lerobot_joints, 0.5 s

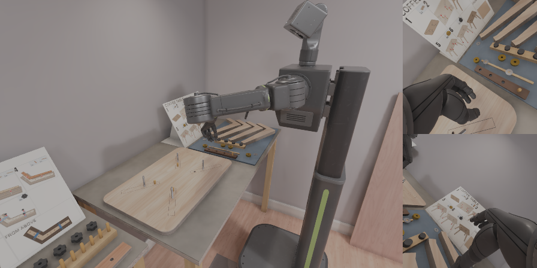R joints 84 93 -121 140 -24 -33 98, 419 -282 188, 49 15 -86, 82 25 52, 81, tips 13 -10 103, 18 89 104, 3 90 105, -11 90 102, -24 88 86. L joints 81 41 -98 116 67 -68 64, 422 57 144, -40 2 -92, -87 30 39, 18, tips 13 -25 104, 20 -55 106, 5 -55 105, -8 -34 56, -18 -33 50. Torso joints 757. Base. Camera -43 958 605, 47 -79 -39, -86 -51 -1
{"right_j1.pos": 84.3, "right_j2.pos": 93.3, "right_j3.pos": -121.3, "right_j4.pos": 140.0, "right_j5.pos": -24.3, "right_j6.pos": -33.4, "right_j7.pos": 97.9, "right_grip.pos": 100, "right_thumb_x.pos": 12.5, "right_thumb_y.pos": -10.4, "right_thumb_z.pos": 103.3, "right_index_x.pos": 17.7, "right_index_y.pos": 89.0, "right_index_z.pos": 104.3, "right_middle_x.pos": 3.3, "right_middle_y.pos": 89.7, "right_middle_z.pos": 105.3, "right_ring_x.pos": -10.5, "right_ring_y.pos": 90.0, "right_ring_z.pos": 102.2, "right_little_x.pos": -23.7, "right_little_y.pos": 87.9, "right_little_z.pos": 85.7, "left_j1.pos": 80.7, "left_j2.pos": 41.0, "left_j3.pos": -98.0, "left_j4.pos": 116.4, "left_j5.pos": 67.4, "left_j6.pos": -67.5, "left_j7.pos": 64.1, "left_grip.pos": 22, "left_thumb_x.pos": 12.7, "left_thumb_y.pos": -24.5, "left_thumb_z.pos": 104.4, "left_index_x.pos": 20.0, "left_index_y.pos": -54.8, "left_index_z.pos": 105.8, "left_middle_x.pos": 4.8, "left_middle_y.pos": -54.7, "left_middle_z.pos": 105.5, "left_ring_x.pos": -8.1, "left_ring_y.pos": -33.9, "left_ring_z.pos": 55.7, "left_little_x.pos": -18.2, "left_little_y.pos": -32.8, "left_little_z.pos": 49.7, "t1.pos": 756.8, "forward.pos": 0.0, "left.pos": 0.0, "turn_left.pos": 0.0}

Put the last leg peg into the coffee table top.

{"right_j1.pos": 84.2, "right_j2.pos": 93.1, "right_j3.pos": -121.4, "right_j4.pos": 140.0, "right_j5.pos": -24.6, "right_j6.pos": -33.6, "right_j7.pos": 98.1, "right_grip.pos": 100, "right_thumb_x.pos": 12.5, "right_thumb_y.pos": -10.3, "right_thumb_z.pos": 103.3, "right_index_x.pos": 17.8, "right_index_y.pos": 89.0, "right_index_z.pos": 104.3, "right_middle_x.pos": 3.3, "right_middle_y.pos": 89.6, "right_middle_z.pos": 105.3, "right_ring_x.pos": -10.6, "right_ring_y.pos": 89.9, "right_ring_z.pos": 102.2, "right_little_x.pos": -23.7, "right_little_y.pos": 87.8, "right_little_z.pos": 85.8, "left_j1.pos": 73.6, "left_j2.pos": 22.4, "left_j3.pos": -113.5, "left_j4.pos": 125.1, "left_j5.pos": 21.6, "left_j6.pos": -72.3, "left_j7.pos": 92.6, "left_grip.pos": 22, "left_thumb_x.pos": 12.8, "left_thumb_y.pos": -24.3, "left_thumb_z.pos": 104.5, "left_index_x.pos": 20.0, "left_index_y.pos": -54.8, "left_index_z.pos": 105.8, "left_middle_x.pos": 4.7, "left_middle_y.pos": -54.8, "left_middle_z.pos": 105.5, "left_ring_x.pos": -8.1, "left_ring_y.pos": -33.9, "left_ring_z.pos": 55.8, "left_little_x.pos": -18.1, "left_little_y.pos": -32.9, "left_little_z.pos": 49.7, "t1.pos": 757.6, "forward.pos": 0.0, "left.pos": 0.0, "turn_left.pos": 0.0}
